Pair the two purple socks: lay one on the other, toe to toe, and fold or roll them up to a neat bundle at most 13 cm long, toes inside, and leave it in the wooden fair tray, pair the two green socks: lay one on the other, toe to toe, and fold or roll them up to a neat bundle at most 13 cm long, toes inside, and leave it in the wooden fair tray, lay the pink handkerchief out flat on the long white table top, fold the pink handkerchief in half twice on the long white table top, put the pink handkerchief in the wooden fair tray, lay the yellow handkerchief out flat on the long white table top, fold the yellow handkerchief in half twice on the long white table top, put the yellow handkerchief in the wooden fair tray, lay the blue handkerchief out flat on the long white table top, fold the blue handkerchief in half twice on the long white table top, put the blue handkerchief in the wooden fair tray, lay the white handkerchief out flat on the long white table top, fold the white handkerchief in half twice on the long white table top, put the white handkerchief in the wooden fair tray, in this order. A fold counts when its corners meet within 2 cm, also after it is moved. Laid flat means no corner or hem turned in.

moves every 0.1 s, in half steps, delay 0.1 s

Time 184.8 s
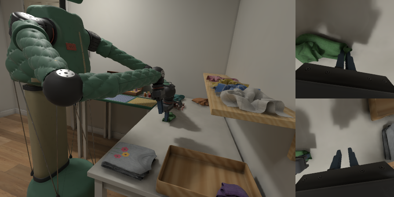C515 R526573465520597484467491406022e434526377 L543606516503600506450507413006e499528631

hold
hold
L499502502
hold
L499504502
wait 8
L499502502
hold
hold
hold
hold
hold
L496504502
hold
hold
L499502502
hold
hold
hold
hold
hold
hold
L497490503496498502500
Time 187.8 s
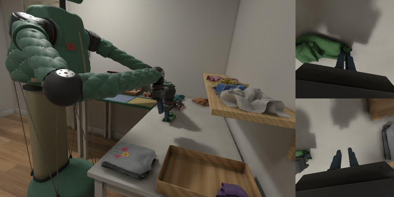C515 R526573465520597484467491406022e434526377 L543606516503600506450507413006e499528631

L499484507490498502500
L503476513488496506500
L504470514487496507490
L506460518482496509500
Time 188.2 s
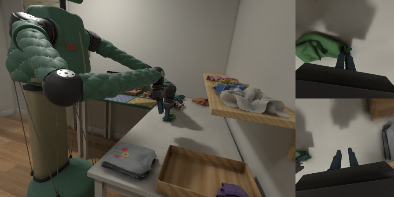C515 R526573465520597484467491406022e434526377 L543602519499600498452498412006e497527636

L508456522478494511500
L510458526474492513500
L513464528474492513500
L512476530476494511500
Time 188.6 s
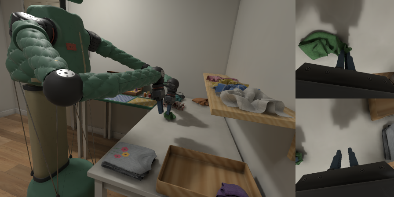C515 R526573465520597484467491406022e434526377 L546595523493598483457481412005e493525644

L510486529478494511500
L509492528480494509500
L507492526480492509500
L507492529480492509500
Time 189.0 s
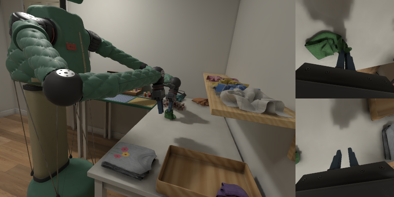C515 R526574465520597484467491406022e434526377 L548592529486594468463465414005e488525652

L507492526480494509500
L505496517486496504500
hold
hold
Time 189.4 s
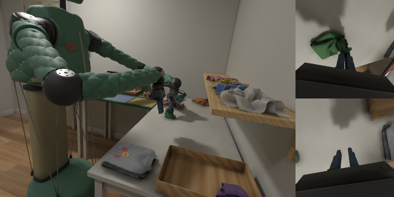C515 R526573465520597484467491406022e434526377 L550592534484588456468453418005e483526659

hold
hold
L497496500
hold
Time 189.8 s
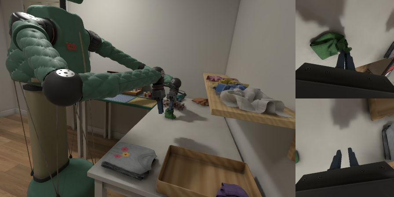C515 R526574465520597484467491406022e434526377 L550592534484589457468454417005e483526659

hold
hold
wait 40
L499498502499500502500
L502504517488496506500
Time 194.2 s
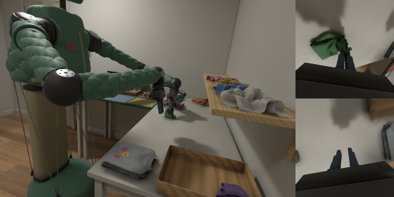C515 R526574465520597484467491406022e434526377 L550592534483588456468453418005e483526659

L505508532478492508500
L507510539472488509500
L504512534471488510500
L501514527478492508500
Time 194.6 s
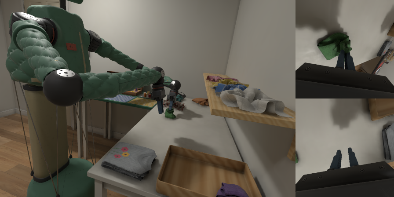C515 R526573465520597484467491406022e434526377 L551594540482580443475440424005e478527664

L502516522483494505500
L501518518487494503500
L501518518487492503500
L500512513487492503500
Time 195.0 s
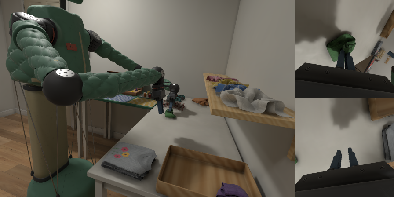C515 R526574465520597484467491406022e434526377 L552598545482572433482430431005e473530668

L499506507490494502510
L497500503493496502506
hold
hold
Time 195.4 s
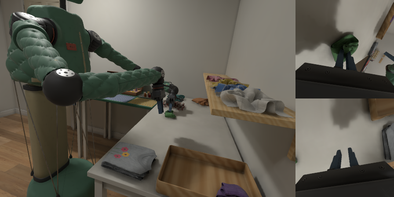C515 R526573465520597484467491406022e434526377 L552600547483567427486426435011e470532670

hold
hold
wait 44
L498498499501500498510
hold
